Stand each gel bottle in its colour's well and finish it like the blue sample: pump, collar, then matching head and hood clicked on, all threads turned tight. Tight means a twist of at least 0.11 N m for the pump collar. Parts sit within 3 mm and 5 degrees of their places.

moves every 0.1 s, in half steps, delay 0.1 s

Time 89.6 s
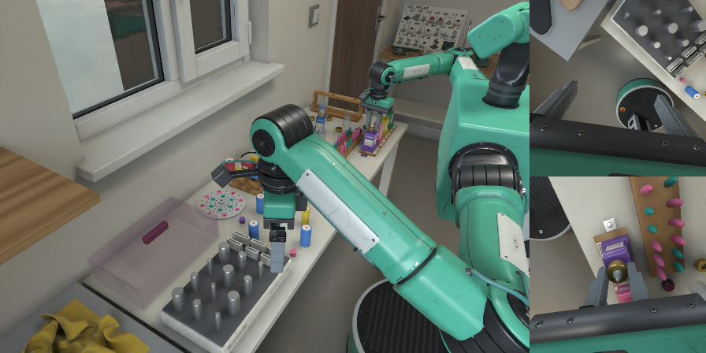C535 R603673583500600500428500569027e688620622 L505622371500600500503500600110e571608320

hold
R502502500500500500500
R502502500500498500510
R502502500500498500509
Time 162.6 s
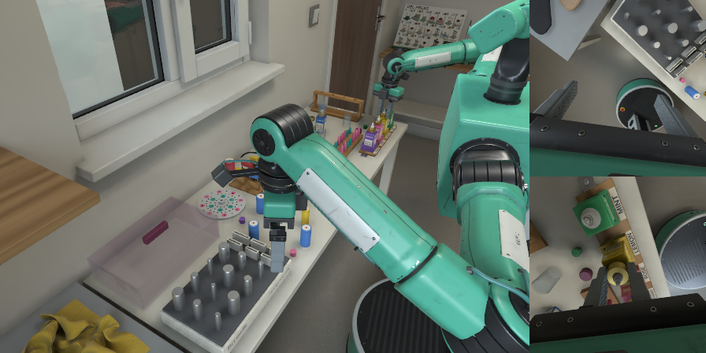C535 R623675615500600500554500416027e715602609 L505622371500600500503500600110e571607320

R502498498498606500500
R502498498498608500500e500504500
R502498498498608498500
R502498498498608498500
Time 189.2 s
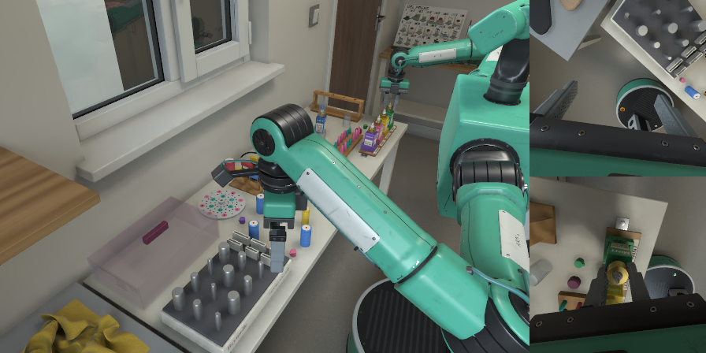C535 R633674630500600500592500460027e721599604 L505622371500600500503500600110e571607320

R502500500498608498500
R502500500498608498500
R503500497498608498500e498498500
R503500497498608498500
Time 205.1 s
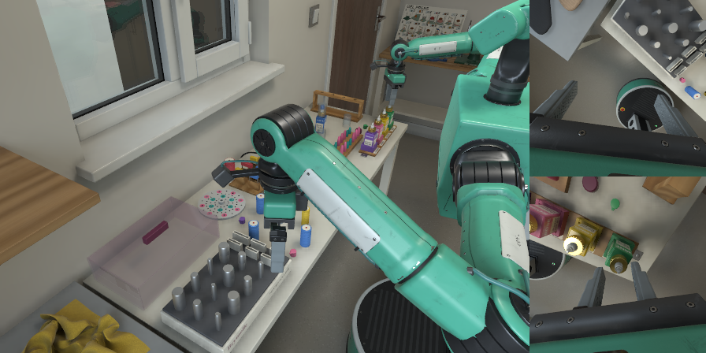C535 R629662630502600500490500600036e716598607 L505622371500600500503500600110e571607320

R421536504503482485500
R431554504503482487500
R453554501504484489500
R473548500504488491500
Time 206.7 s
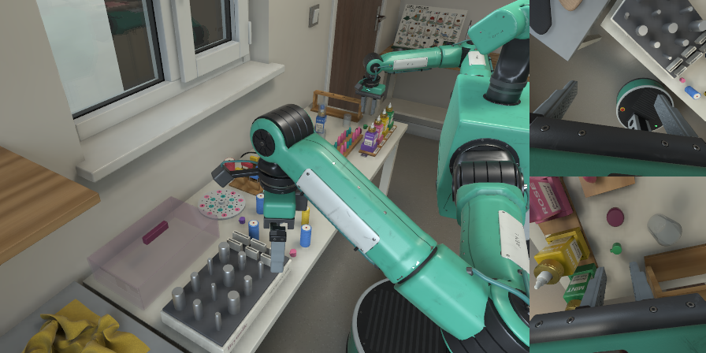C535 R610679631505599509410500544033e700612617 L505622371500600500503500600110e571607320

R500508498495412503500
R502508498494412501500
R502510498494410501500
R502510498494412499500
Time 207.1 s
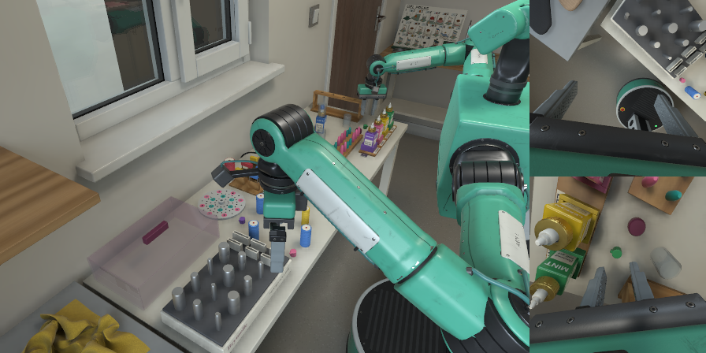C535 R610681631499600505402500479033e702609616 L505622371500600500503500600110e571607320

R502508498493414497500e498510502
R502510500495416497500e495512503
R502516500498418498500e493512504
R502532498498438498500
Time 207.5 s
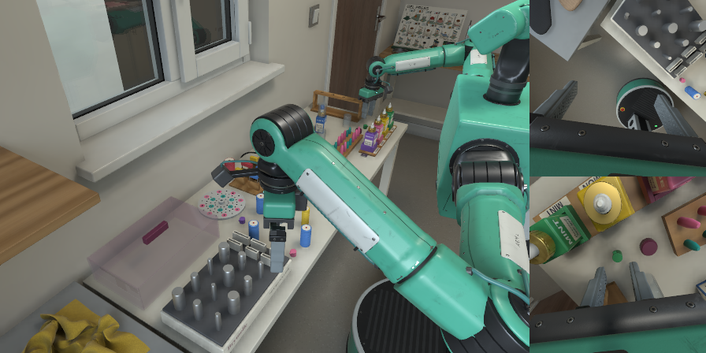C535 R610684631499600501434500425033e701610617 L505622371500600500503500600110e571607320

R502550498498472498500
R502556500
R500546500
R502528500502500502467
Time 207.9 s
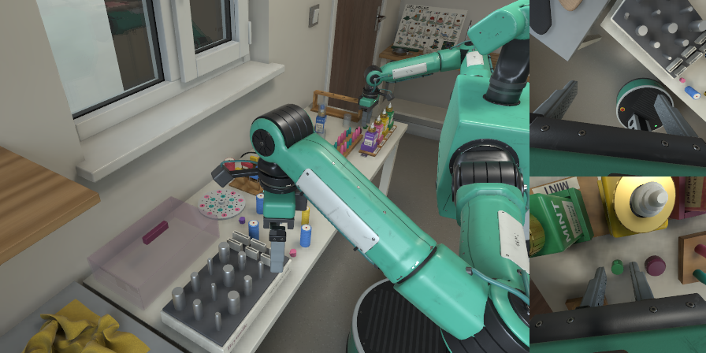C535 R610695631500600499444499417033e699614618 L505622371500600500503500600110e571607320

R502510500
R502500500500500500500
hold
hold
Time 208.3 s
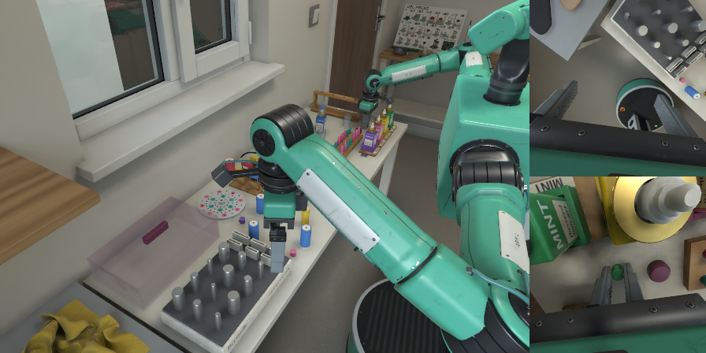C535 R610697631500600500444500417017e699614618 L505622371500600500503500600110e571607320

hold
R502476500
R502452500
R504426499
R508410498
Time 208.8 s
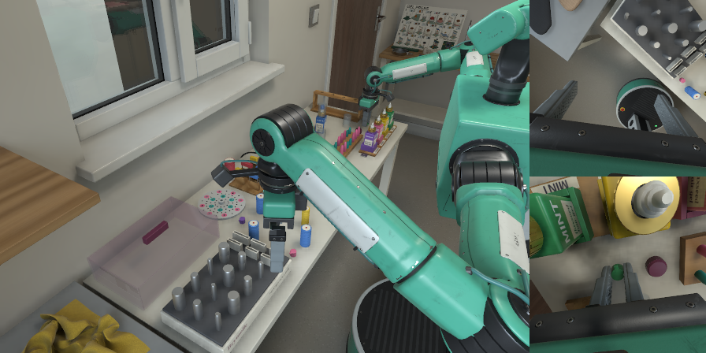C535 R610690631500600500444500417017e701611617 L505622371500600500503500600110e571607320

R512402499
R520402499
R539410499500498500500
R555426498e548458468
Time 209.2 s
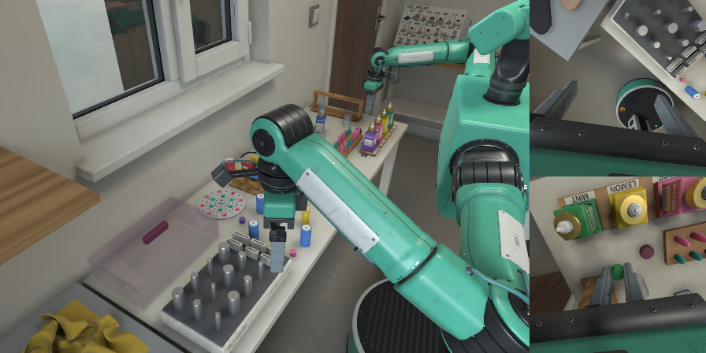C535 R614669631500600500444500417017e707604613 L505622371500600500503500600110e571607320

R569454496e557456460
R575482497498500500500
R563496498
R547500497
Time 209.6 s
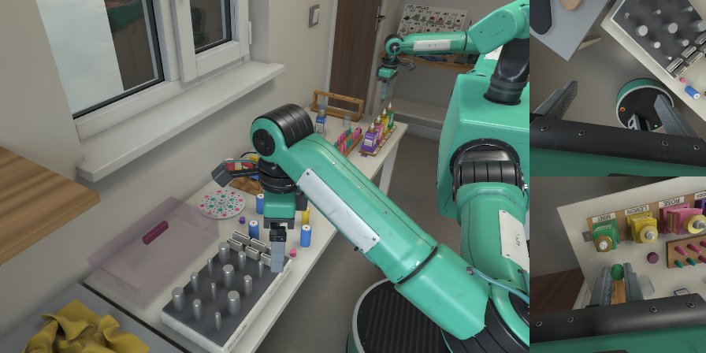C535 R628661630500600500445499417017e719594604 L505622371500600500503500600110e571607320

R524500499
hold
hold
R504510501
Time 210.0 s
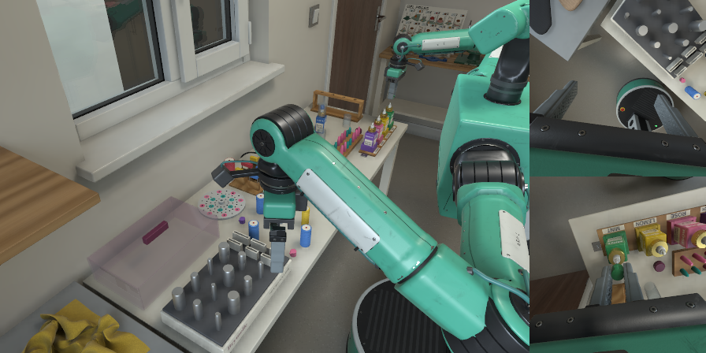C535 R632661630500600499445499416017e721593602 L505622371500600500503500600110e571607320

R504518501500502500500
R502520500
R502518500
R502514500
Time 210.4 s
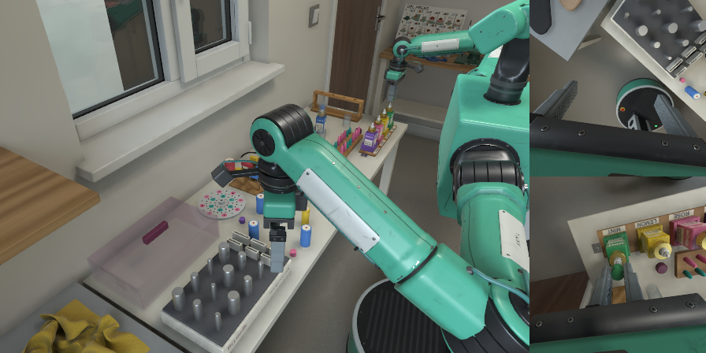C535 R633665630500600499444499417017e720593602 L505622371500600500503500600110e571607320

R502510500
R502510498
R502512498
hold
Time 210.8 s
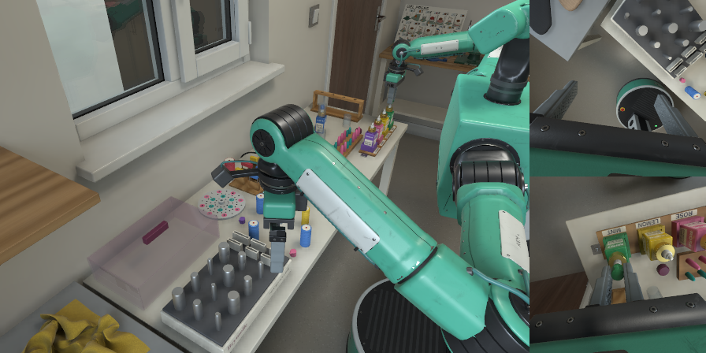C535 R633666630500600500444500417017e720593602 L505622371500600500503500600110e571607320

hold
hold
R502520500
R502530498
R502528498
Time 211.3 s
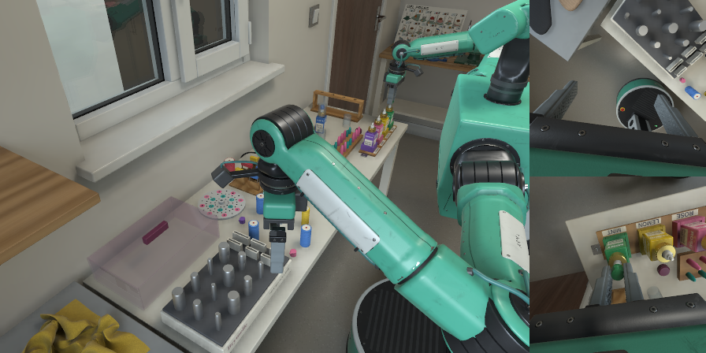C535 R633668630500600500444500417017e720593603 L505622371500600500503500600110e571607320

hold
hold
R502512500
R502504500
R502496500
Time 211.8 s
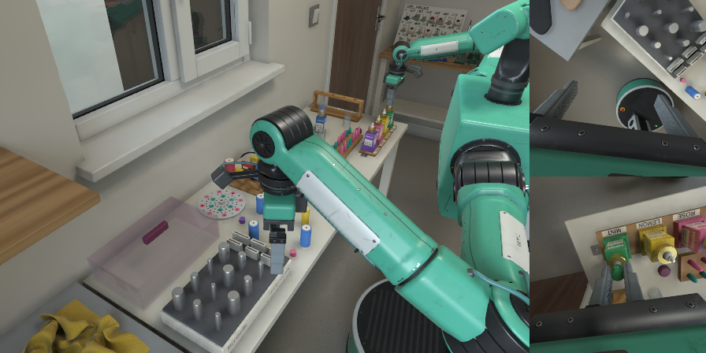C535 R633668630500600500444500417017e720593603 L505623371500600500503500600110e571607320

R502490500
R502488500
hold
hold
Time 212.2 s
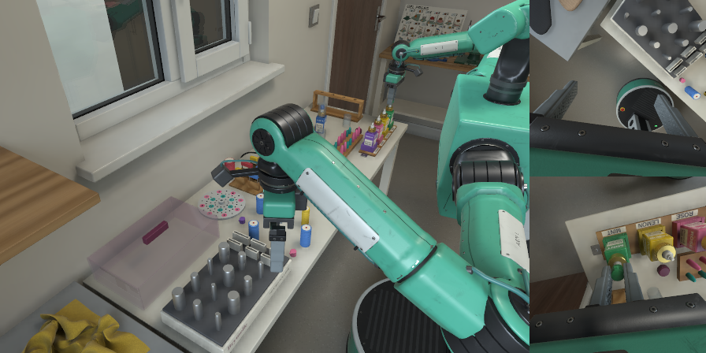C535 R633667630500600499444499417017e720593602 L505622371500600500503500600110e571607320

hold
R502504500
R502508498500500500513
R502506498
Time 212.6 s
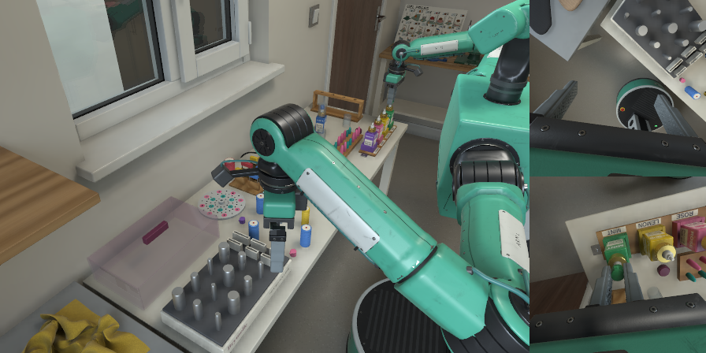C535 R633668630500600499444499417025e720593602 L505622371500600500503500600110e571607320

hold
hold
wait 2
R502474498
R499450496
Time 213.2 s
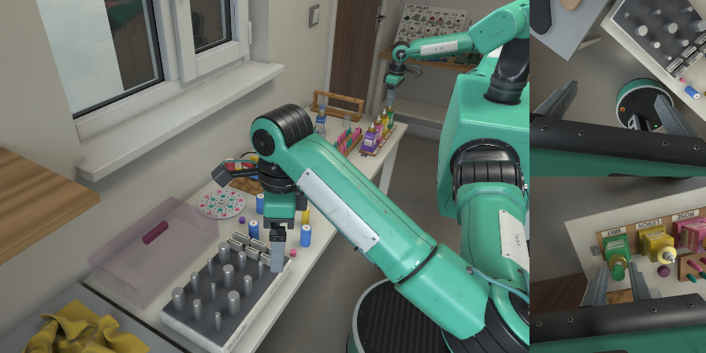C535 R633666630500600499444499417030e720592602 L505622371500600500503500600110e571607320

R491432486500490500500e504506499
R475428473500478500494e492516510
R448448461502470500500e470530531
R423474452500466500500e442548552
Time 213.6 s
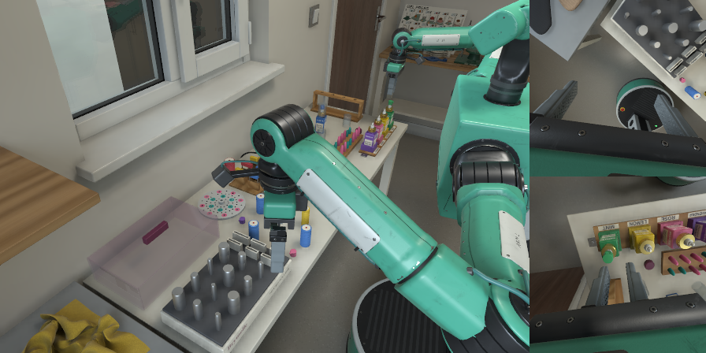C535 R626652625500600500456500410024e718595605 L505622371500600500503500600110e571607320

R410492449500464500500e420568564
R410498449500464500500e408586564
R410500449500464500500e395598559
R411502451500464500500e382602550
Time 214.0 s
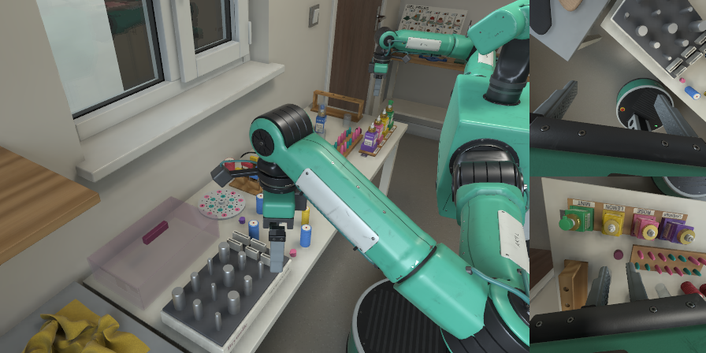C535 R607651614500600500482500402024e698613618 L505622371500600500503500600110e571607320

R411504451500464500500e373600537
R410504449500466502500e370588524
R411506451500466502500e378554514
R413508450500466500500e389524507
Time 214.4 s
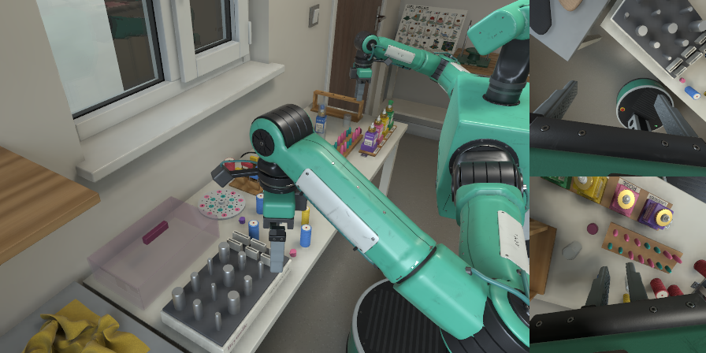C535 R586653603500600499508499400024e671631624 L505622371500600500503500600110e571607320

R413506450502464500500e396502503
R413508450500464502500e403484500
R412510448500466502500e409478496
R414510448500466500500e410474492
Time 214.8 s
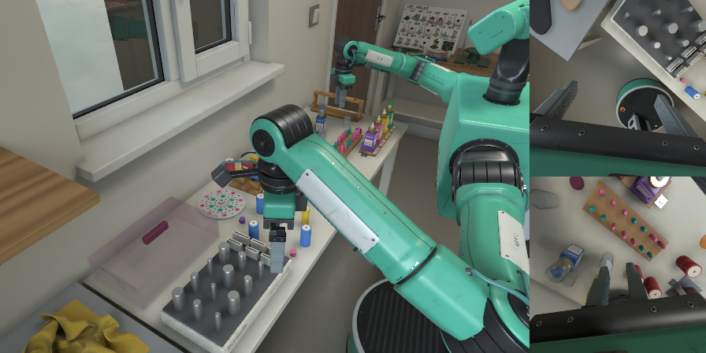C535 R569655594500600500531500405024e655630625 L505622371500600500503500600110e571607320

R417510449500466500500e413472487
R416510447500466502500e409478480
R418512449502466500500e408488474
R423512452503468497500
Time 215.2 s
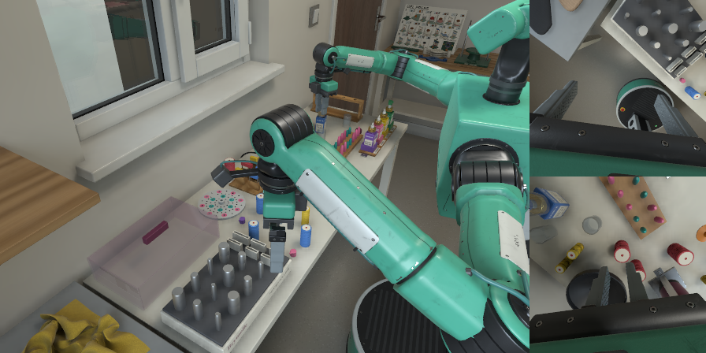C535 R548658581501600500557500418024e629623620 L505622371500600500503500600110e571607320

R428512455505470495500e409484463
R435510458508470492500e413460461
R437510459510472491500e418458455 Le500496500
R437512459512472491500e417472449
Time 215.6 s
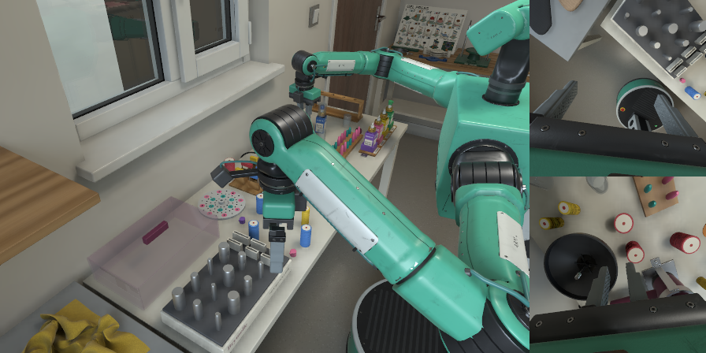C535 R532661571507600507574499433024e610617611 L505622371500600500503500600110e571607320

R437514459513472493500e421468444
R437516459513472493500e424468439
R438514461515474493500
R435514459515476494500
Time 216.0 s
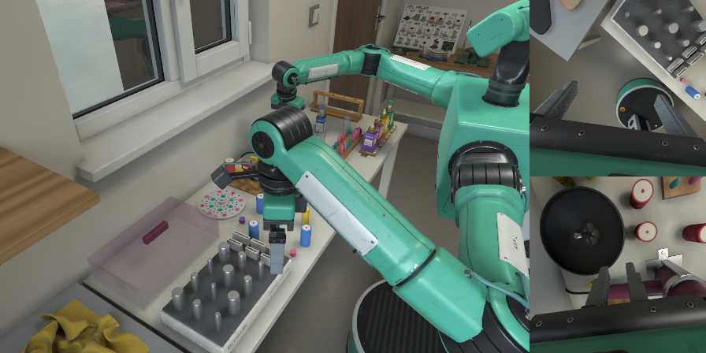C535 R518665561511598519587500450024e593611598 L505622371500600500503500600110e571607320

R431522458515484494500
R424528456515494493500
R430534465515500494500
R443538474516500496500
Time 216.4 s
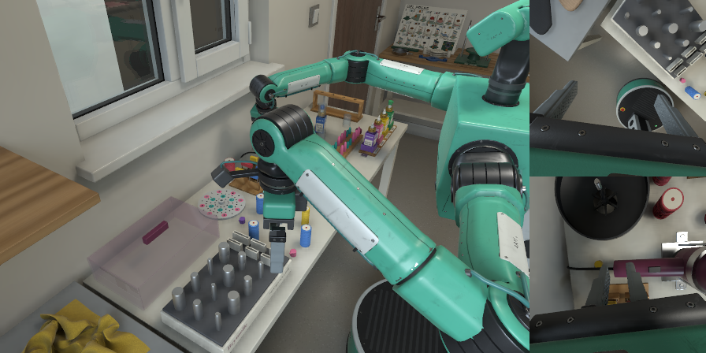C535 R502671552515594530590499457024e577613579 L505622371500600500503500600110e571607320

R456538488512500497500
R470530495508500498500
R487518499
R498506500
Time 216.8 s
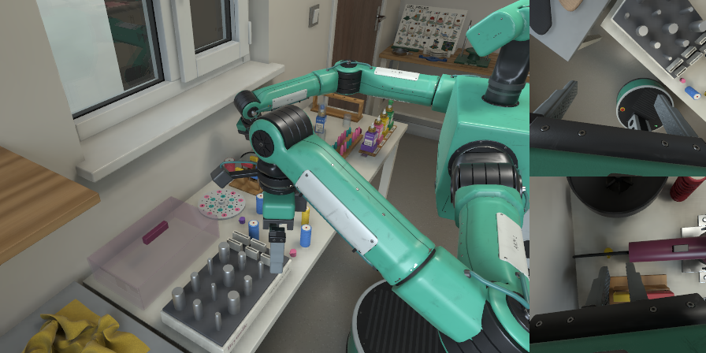C535 R495678550518592536590500457024e571616568 L505622371500600500503500600110e571607320

hold
hold
hold
hold
R497512507502500500500
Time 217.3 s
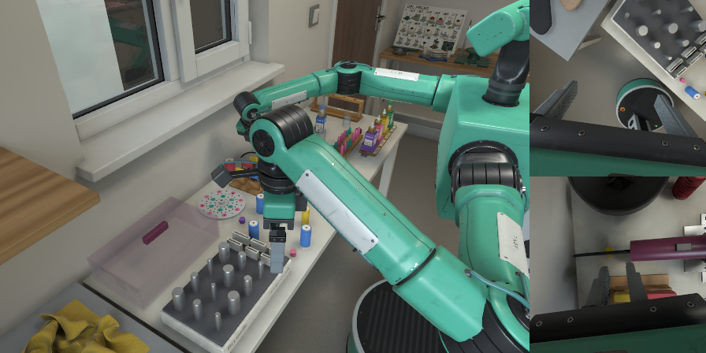C535 R495678550517592536590500457024e571617568 L505622371500600500503500600110e571607320

R491528512
R489538515504500499500
R491540516
R498542517502500500500
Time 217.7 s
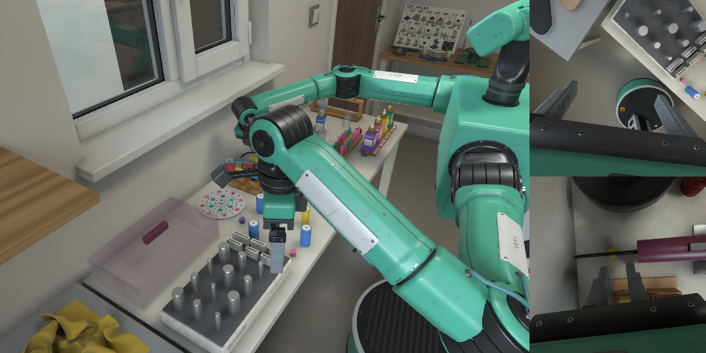C535 R492685552518591538590500457024e569621565 L505622371500600500503500600110e571607320

R502542518
R506540519
R511536520
R512524518
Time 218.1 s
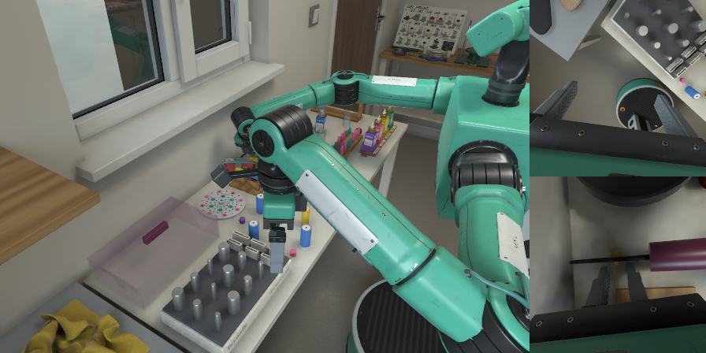C535 R493694556518590539590500457024e570625566 L505622371500600500503500600110e571607320

R511514514
R509506510
R508502506500500500477
hold
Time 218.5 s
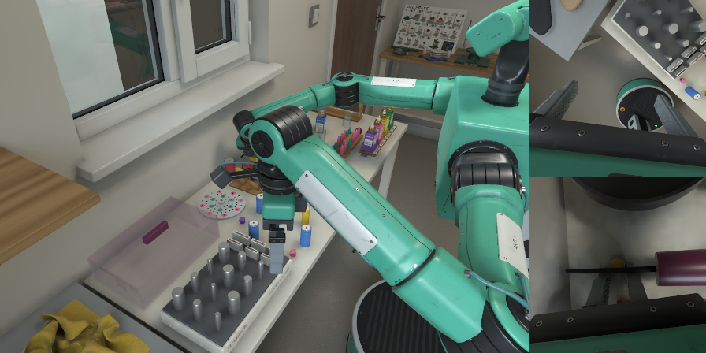C535 R493697558518590539590500457021e571626567 L505622371500600500503500600110e571608320

hold
hold
R502498500
hold
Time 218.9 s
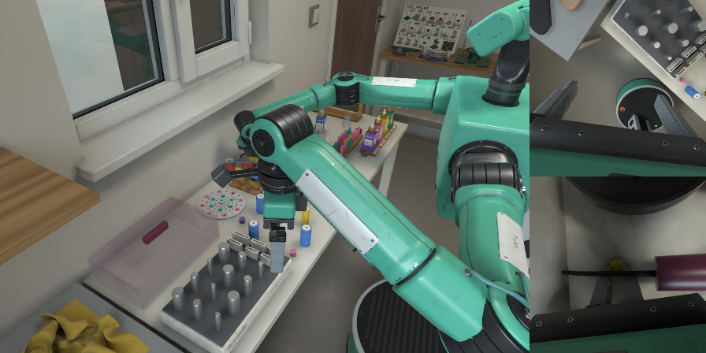C535 R494697559518590539590500457016e571626568 L505622371500600500503500600110e571607320

hold
hold
R499494494
R497488486
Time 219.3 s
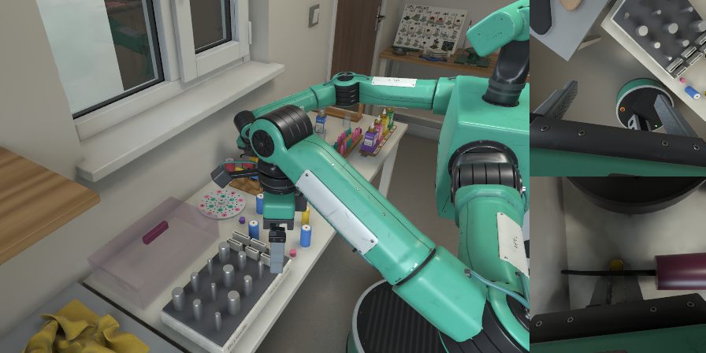C535 R494697559518590539590500457016e571626567 L505622371500600500503500600110e571607320

R496474481
R497460476
R503444477
R512430479
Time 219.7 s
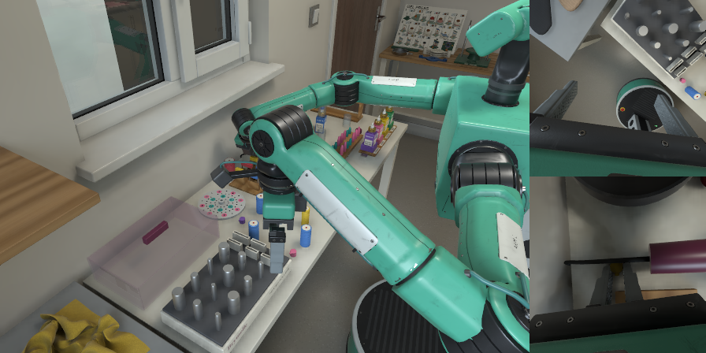C535 R493691554518590539590500457016e569622565 L505622371500600500503500600110e571607320

R530416487
R547410497500500498500
R563414516e533430556
R577424532e548410565
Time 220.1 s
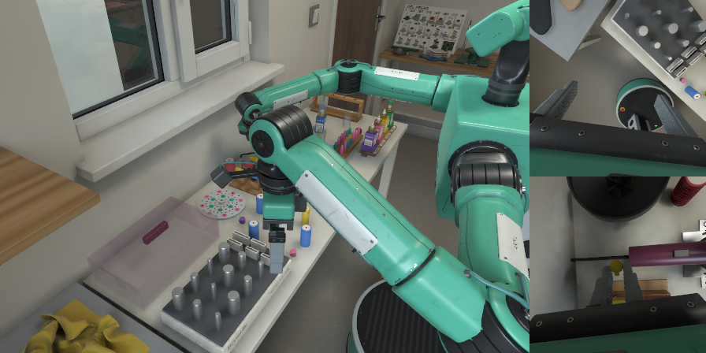C535 R499673552518590539591500457016e574610575 L505622371500600500503500600110e571607320

R586438542500492498500e561408570
R589454549500480498500e570426574
R590464553498472498500e578452579
R593472557498468498500e586468581
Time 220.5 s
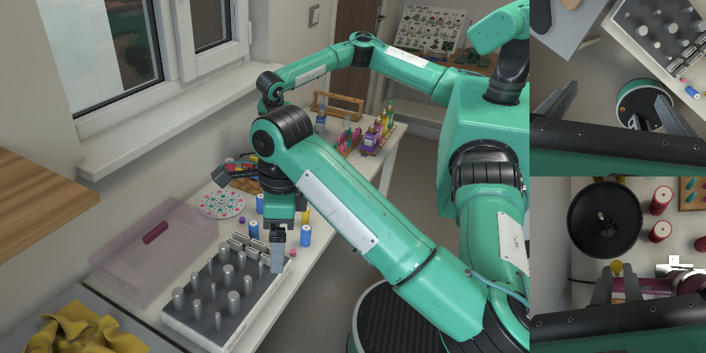C535 R516660561513590541594501467016e590593591 L505622371500600500503500600110e571607320

R594478559500466498500
R593480557500464498500
R591484557500464498500
R591486557500464498500
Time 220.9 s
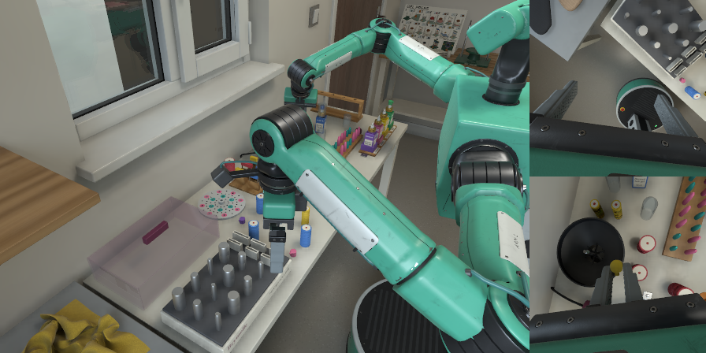C535 R536655573502590543600501493016e612590608 L505622371500600500503500600110e571607320

R591488555500466498500
R593488555500466498500
R594488552500464498500
R592490551500466500500
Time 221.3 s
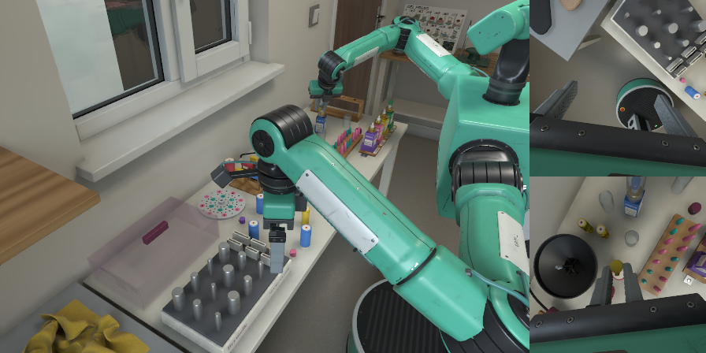C535 R555652585491590542598500520016e639593620 L505622371500600500503500600110e571607320

R593490548500466500500
R594492544498464498500
R594494542498464500500
R594494542500466500500
